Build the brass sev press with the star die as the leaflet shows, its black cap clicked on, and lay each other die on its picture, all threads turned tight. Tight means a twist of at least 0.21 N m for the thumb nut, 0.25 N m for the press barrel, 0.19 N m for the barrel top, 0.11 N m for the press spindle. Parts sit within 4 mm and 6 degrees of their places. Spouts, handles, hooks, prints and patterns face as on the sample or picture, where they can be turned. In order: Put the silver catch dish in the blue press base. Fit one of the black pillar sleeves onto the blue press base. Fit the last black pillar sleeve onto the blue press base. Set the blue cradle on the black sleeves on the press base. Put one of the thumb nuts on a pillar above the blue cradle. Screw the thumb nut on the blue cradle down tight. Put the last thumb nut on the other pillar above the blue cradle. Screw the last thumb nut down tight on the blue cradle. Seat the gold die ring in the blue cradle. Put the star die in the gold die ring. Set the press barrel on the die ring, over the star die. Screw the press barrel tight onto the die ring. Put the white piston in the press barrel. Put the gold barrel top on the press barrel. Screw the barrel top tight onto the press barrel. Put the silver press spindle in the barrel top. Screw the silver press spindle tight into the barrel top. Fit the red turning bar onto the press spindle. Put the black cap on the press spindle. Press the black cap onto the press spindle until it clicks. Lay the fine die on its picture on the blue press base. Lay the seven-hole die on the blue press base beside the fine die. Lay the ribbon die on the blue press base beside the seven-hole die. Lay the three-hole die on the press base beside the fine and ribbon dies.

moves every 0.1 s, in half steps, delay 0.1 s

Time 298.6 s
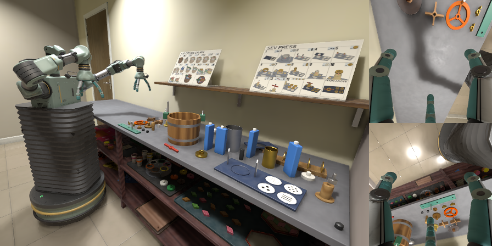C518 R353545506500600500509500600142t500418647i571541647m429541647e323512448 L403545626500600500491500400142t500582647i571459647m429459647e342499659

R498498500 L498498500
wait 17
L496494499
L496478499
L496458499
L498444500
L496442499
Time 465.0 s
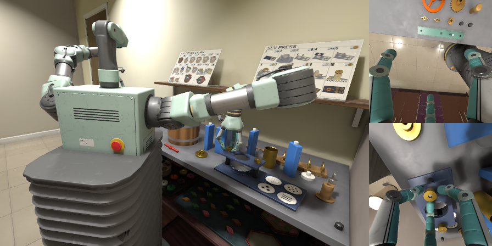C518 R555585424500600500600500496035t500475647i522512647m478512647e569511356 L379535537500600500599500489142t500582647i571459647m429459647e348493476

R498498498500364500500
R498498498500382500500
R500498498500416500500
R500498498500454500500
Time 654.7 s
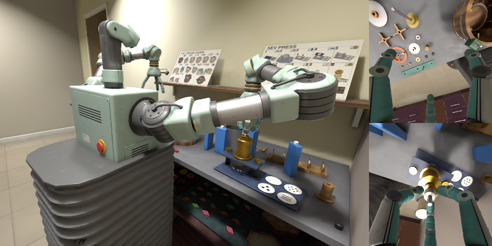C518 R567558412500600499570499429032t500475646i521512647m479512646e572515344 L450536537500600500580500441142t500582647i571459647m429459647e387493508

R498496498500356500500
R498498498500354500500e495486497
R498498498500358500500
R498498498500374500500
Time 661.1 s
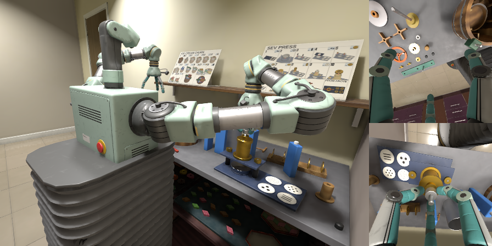C518 R567558412500600500451500587028t500477646i519511646m482511646e575524347 L450536537500600500580500441142t500582647i571459647m429459647e387493508

R498498498500354500500m497501500e495478495
R498498498500354500500t500499500
R498498500500354500500
R498496500500354500500
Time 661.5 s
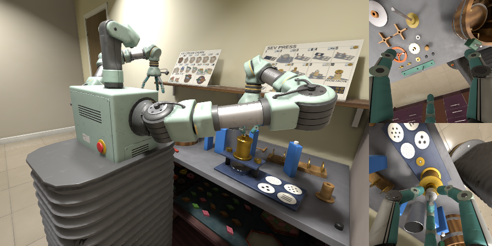C518 R567559412500600500402500518032t500476646i521512646m479512646e574521346 L450535537500600500580500441142t500582647i571459647m429459647e387493508

R498496498500354500500t500499500
R498496498500354500500
R498498498500354500500
R498498498500354500500
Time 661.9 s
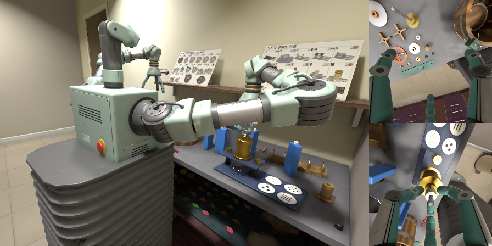C518 R567558412500600499423499436033t500476646i521512647m479512646e573519345 L450536537500600500580500441142t500582647i571459647m429459647e387493508

R498498498502354500500
R498498498502354500500
R500498498500354500500
R498498498500354500500
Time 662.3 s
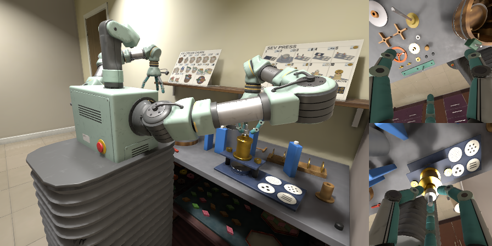C518 R567558412500600500499500400033t500475646i521512647m479512646e572517345 L450536537500600500580500441142t500582647i571459647m429459647e387493508

R498496500500354500500
R498496498500354500500e494480499
R498496498500354500500
R500496498500354500500
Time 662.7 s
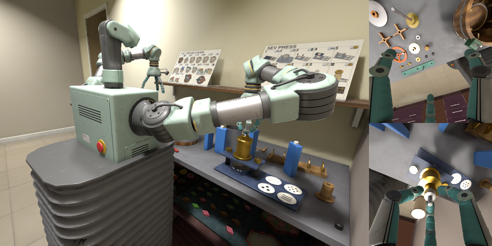C518 R567558412500600500576500435033t500475646i521512647m479512646e572515344 L450536537500600500580500441142t500582647i571459647m429459647e387493508

R498498498500354500500
R500498498500358500500
R498498498500374500500
R498496498500396500500
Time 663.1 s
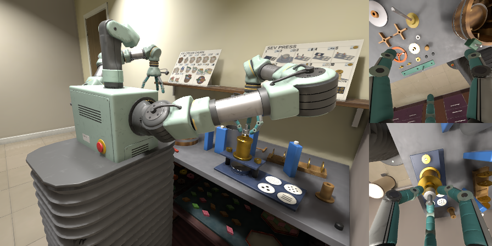C518 R567558412500600500599500516033t500475646i521512647m479512646e571513343 L450536537500600500580500441142t500582647i571459647m429459647e387493508

R498498498500434500500
R498498498
hold
hold
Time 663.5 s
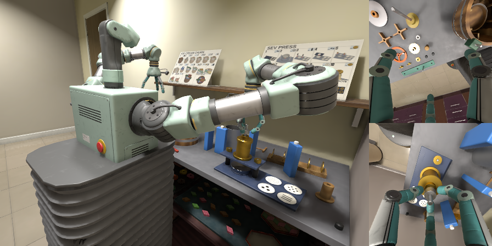C518 R567558412500600500580500560033t500475646i521512647m479512646e571512343 L450536537500600500580500441142t500582647i571459647m429459647e387493508

hold
Rt500504500i496497500m503498500
hold
Ri496497500
Rt500504501i496498500m503498501
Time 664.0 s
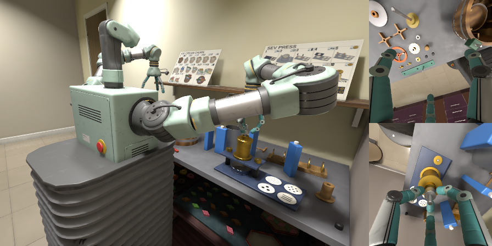C518 R567558412500600500580500560028t500478646i519511647m481511646e571512343 L450536537500600500580500441142t500582647i571459647m429459647e387493508

Ri495498500m503498501
Rt500499500i500500499m504498500
Ri500500499m505497499
Rt500505498i495497498m504498498
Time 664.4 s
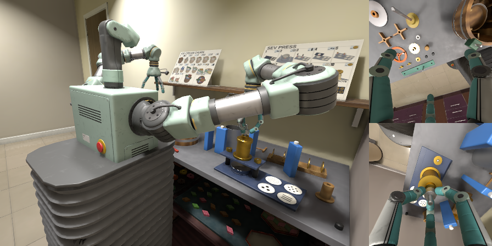C518 R567558412500600500580500560024t500479647i517510647m484509647e571512343 L450536537500600500580500441142t500582647i571459647m429459647e387493508

Rt500510497i489494496m509495496
Rt500512496i487492494m511494494
R498500498500516500500
R498506498500542500500
R498508498500578500500i488493494
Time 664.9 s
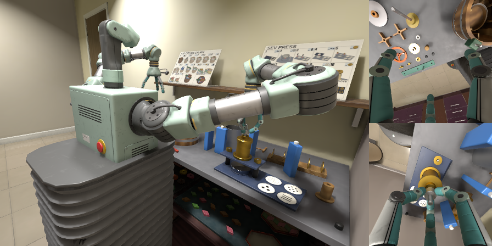C518 R567559412500600500581500558020t500481647i516509647m485509646e571512343 L450536537500600500580500441142t500582647i571459647m429459647e387493508

R498508498500612500500i487493494m511493494
R500508500500634500500t500511495i486492493m513492493
R500508500500644500500t500512495i484490492m514491492e503506505
R500508500500646500500t500513495m515491492e503506505
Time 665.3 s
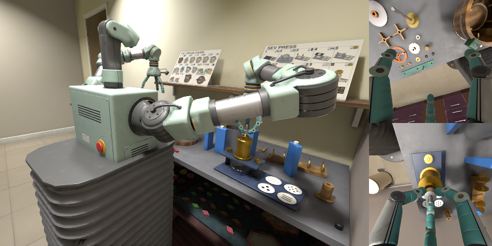C518 R567559412500600500600500505020t500482646i515510646m485509646e571514343 L450536537500600500580500441142t500582647i571459647m429459647e387493508

R500508500500648500500e505512505
R500508500500648500500e506514509
R500508500500648500500
R502508500500646500500
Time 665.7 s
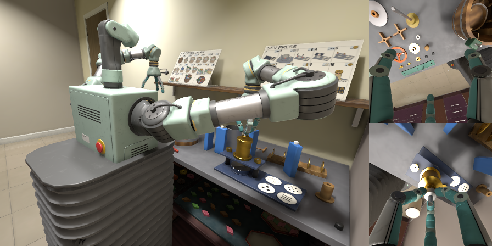C518 R566559412500600500568500427020t500482646i515510646m485509646e572515344 L450536537500600500580500441142t500582647i571459647m429459647e388493508

R502508500500646500500
R502508500500646500500
R502508500500648500500
R502508498500648500500
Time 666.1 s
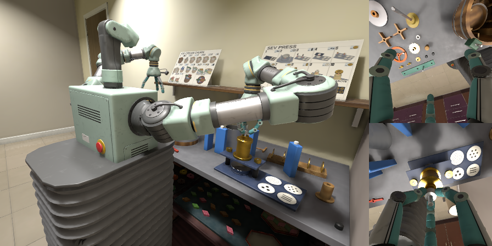C518 R566559412500600500489500401020t500482646i515510647m485509646e573517344 L449536537500600500580500441142t500582647i571459647m429459647e388493508

R502508498500648500500
R502508498500646500500
R502508498500646502500
R502508498500646502500e503512505
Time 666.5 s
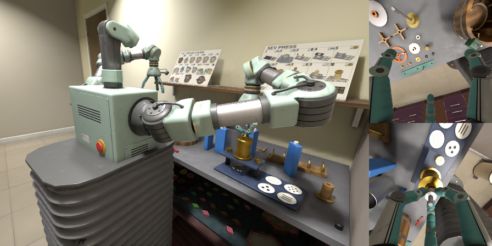C518 R566559412500600500417500445020t500482646i515510647m485510646e573520345 L449536537500600500580500441142t500582647i571459647m429459647e388493508

R500508498500648502500
R500508498498648500500
R500508498498648500500i483490491
R500508498498646500500
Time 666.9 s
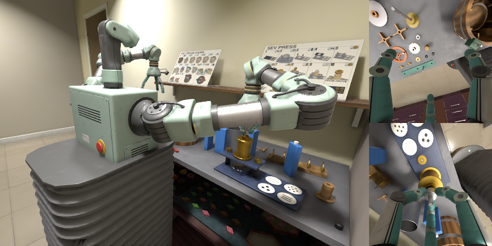C518 R567559412500600501404499528020t500482647i515510647m485510646e574522345 L450536537500600500580500441142t500582647i571459647m429459647e388493508

R500508498500646500500
R500508498500646500500
R500508498500648500500
R500508498500638500500
